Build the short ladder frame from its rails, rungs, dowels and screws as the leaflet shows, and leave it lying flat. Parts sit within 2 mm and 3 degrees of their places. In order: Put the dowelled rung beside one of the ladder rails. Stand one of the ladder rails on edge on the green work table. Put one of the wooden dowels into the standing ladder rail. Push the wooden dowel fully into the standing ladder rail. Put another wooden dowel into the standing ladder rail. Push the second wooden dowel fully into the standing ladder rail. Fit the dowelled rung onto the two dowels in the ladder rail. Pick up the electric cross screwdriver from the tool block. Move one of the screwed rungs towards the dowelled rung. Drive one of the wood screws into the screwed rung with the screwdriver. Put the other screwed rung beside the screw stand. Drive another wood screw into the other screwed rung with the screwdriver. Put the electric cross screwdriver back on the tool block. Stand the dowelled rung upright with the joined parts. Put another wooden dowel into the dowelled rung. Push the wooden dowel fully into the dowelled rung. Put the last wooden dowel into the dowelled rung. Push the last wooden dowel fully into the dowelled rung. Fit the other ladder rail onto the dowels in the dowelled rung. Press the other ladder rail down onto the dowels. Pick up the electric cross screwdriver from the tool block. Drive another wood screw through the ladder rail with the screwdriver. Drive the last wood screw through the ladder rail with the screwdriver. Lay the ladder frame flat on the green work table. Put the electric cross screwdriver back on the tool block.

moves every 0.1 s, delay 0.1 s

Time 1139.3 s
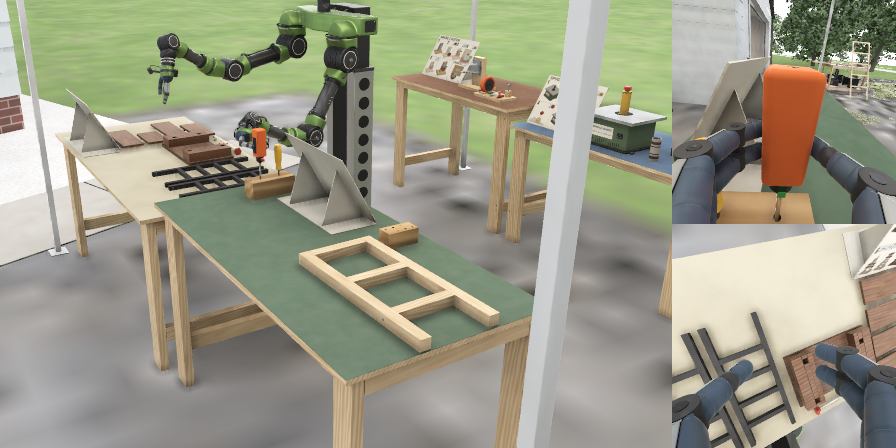C522 R309676999474594522470471591060t500461646i512538646m488538646e376656999 L427699947553513416416500446035t500528645i512475645m488476645e472718999

L501525501
L501519501
L501513502
hold
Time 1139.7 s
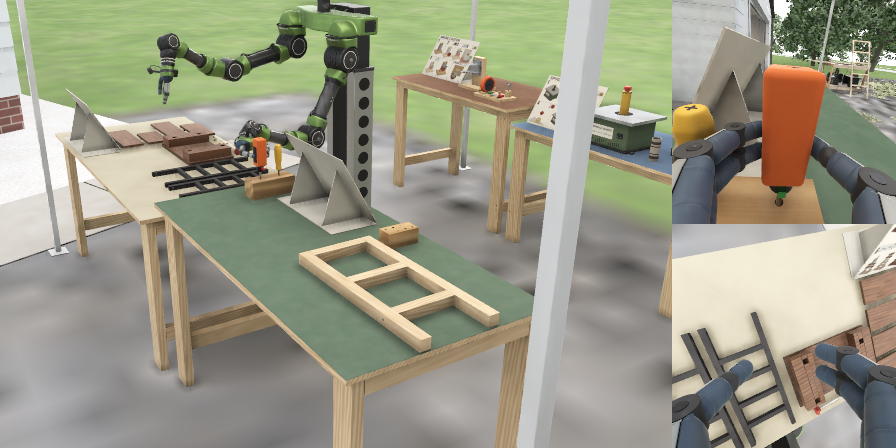C522 R309676999474594522470471591060t500461646i512538646m488538646e376656999 L427707947553513416416500446035t500528645i512476645m488476645e473719999

hold
hold
L501499501t500472490i500522492m500522492
Lt500490498i500508498m500508498
Lt500501500i500499500m500499500
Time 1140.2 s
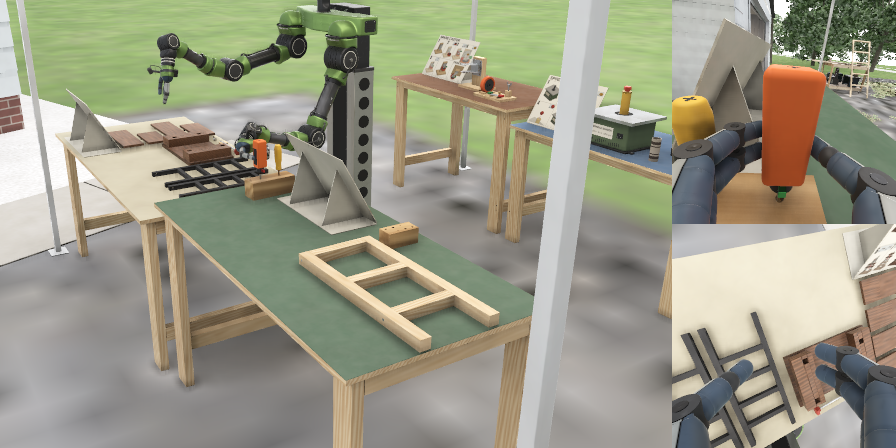C522 R309676999474594522470471591060t500461646i512538646m488538646e376656999 L427708947553513416416500446036t500529645i512475645m488476645e473720999

Lt500502500i500498500m500498500
L500498502t500502500i500497500m500497500
Lt500503500i500496500m500496500
Lt500512500i500487501m500487501
hold
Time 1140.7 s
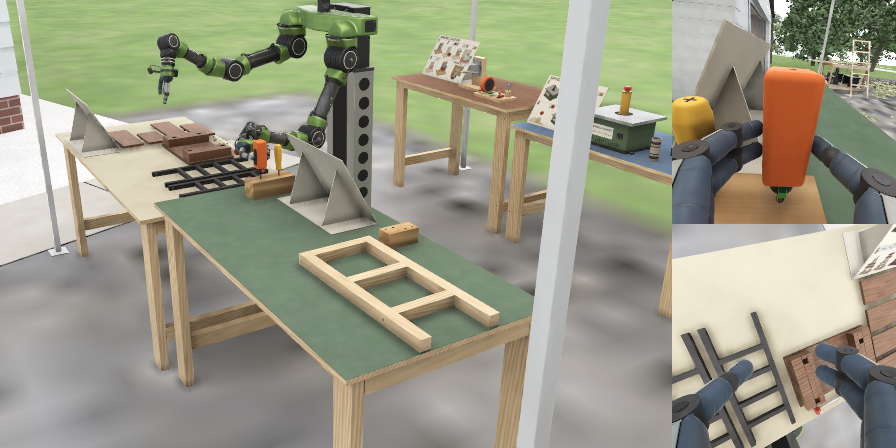C522 R309676999474594522470471591060t500461646i512538646m488538646e376656999 L427708948553513416416500446045t500533645i512471646m488471645e473720999

Lt500507500m500491501
Li500496500m500495500
Li500498500
hold
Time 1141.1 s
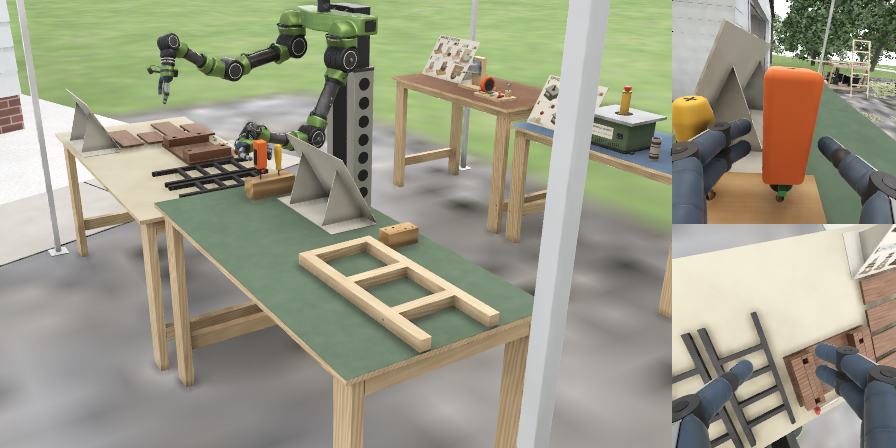C522 R309676999474594522470471591060t500461646i512538646m488538646e376656999 L427708948553513416416501446065t500542646i512460647m488459646e473720999

hold
L495497511
L488495522
L480494535
L476492542
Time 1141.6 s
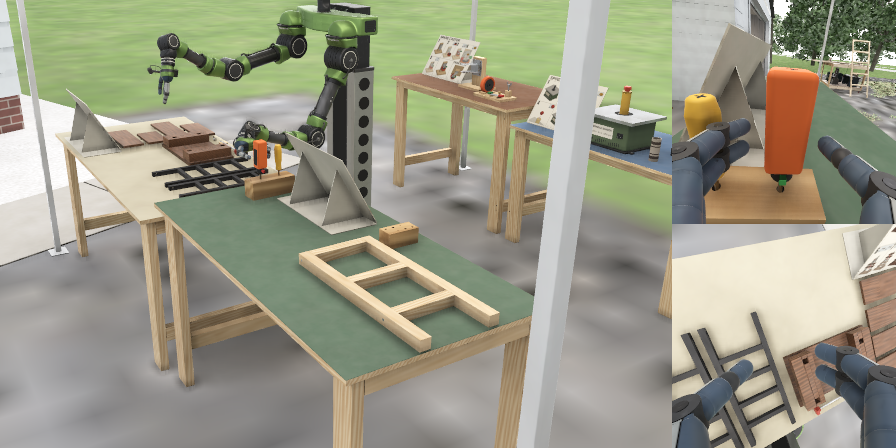C522 R309676999474594522470470591060t500461646i512538646m488538646e376656999 L423707953553513416416501446065t500542646i512460647m488459646e472720999

L474492546
L474492546
L476492541
L480494534
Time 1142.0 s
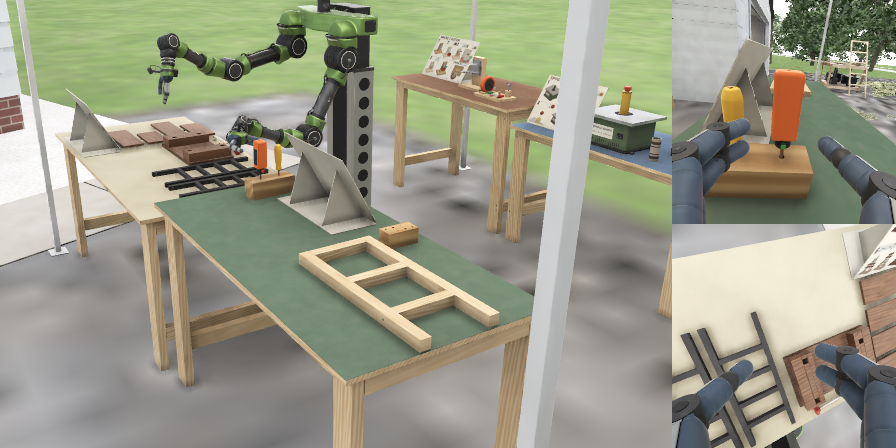C522 R308676999474594522470471591060t500461646i512538646m488538646e376656999 L414705968553513416416501447065t500542646i512460647m488459646e469721999

L487495522
hold
hold
hold
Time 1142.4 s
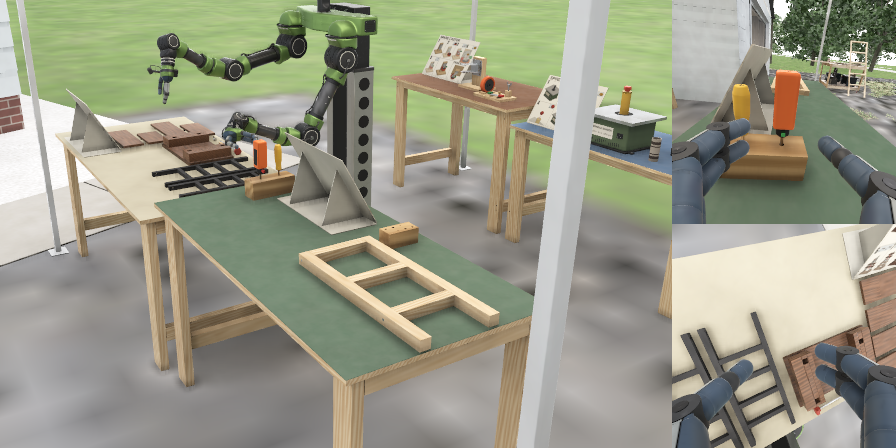C522 R308676999474594522470471591060t500461646i512538646m488538646e376656999 L410704974553513416416500446065t500542646i512460647m488459646e467720999

hold
hold
hold
L501500500
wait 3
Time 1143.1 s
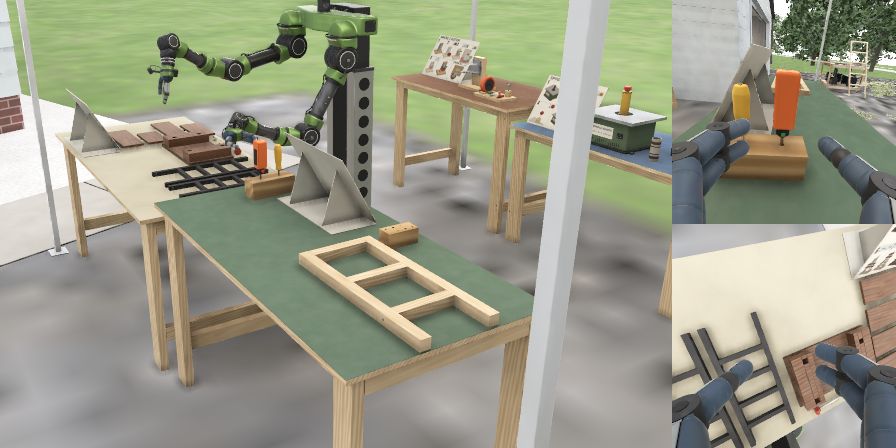C522 R308676999474594522470471591060t500461646i512538646m488538646e376656999 L410704973553513416416501446065t500542646i512460647m488459646e467720999

hold
hold
hold
hold
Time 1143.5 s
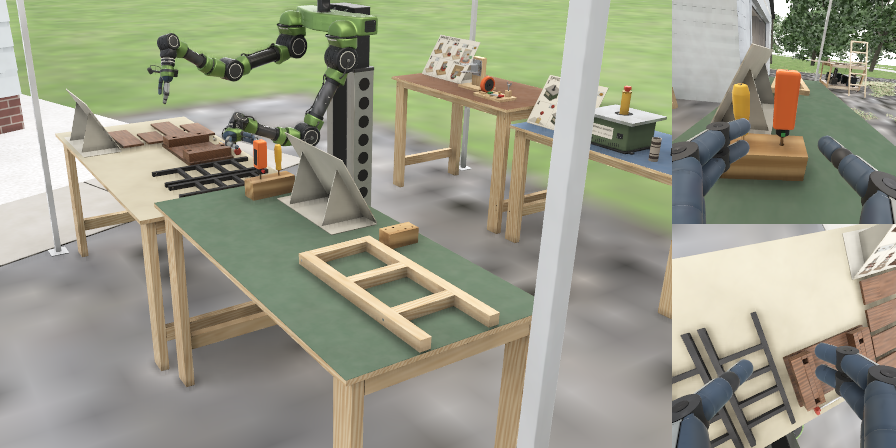C522 R308676999474594522470471591060t500461646i512538646m488538646e376656999 L410704973553513416416501446065t500542646i512460647m488459646e467720999

hold
hold
hold
hold
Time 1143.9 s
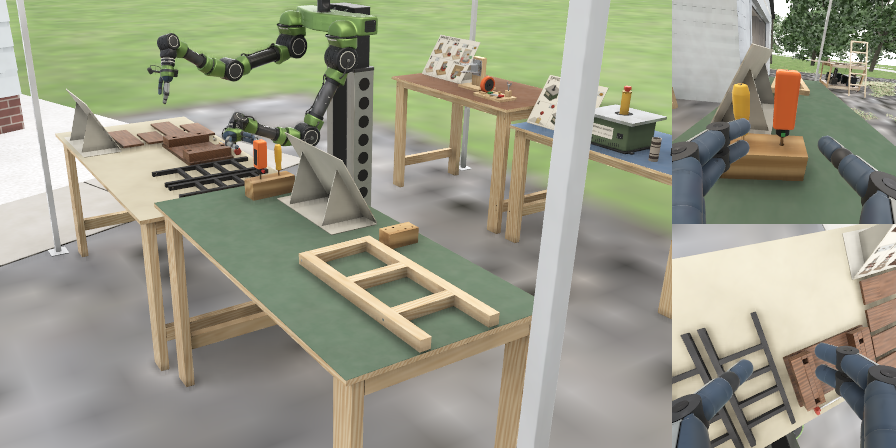C522 R308676999474594522470471591060t500461646i512538646m488538646e376656999 L410704973553513416416501446065t500542646i512460647m488459646e467720999

done
